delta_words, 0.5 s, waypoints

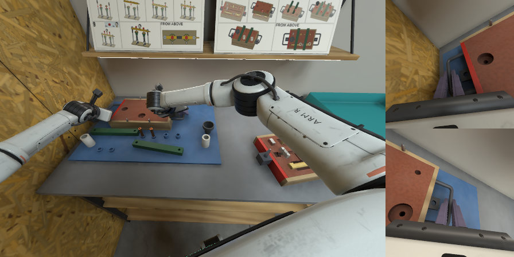R -42 429 541, 32 70 64, 91 -41 -2, 12. L -457 429 555, -23 59 78, 91 41 -4, 12. Base. Head -19 45. Camera 466, 0 71 70, 100 0 0

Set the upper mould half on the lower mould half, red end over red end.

R right 40 up 93 near 35 tipaway 2 cw 1 close 12 L right 24 up 95 near 35 tipaway 2 ccw 2 close 12 B500500500 E500500
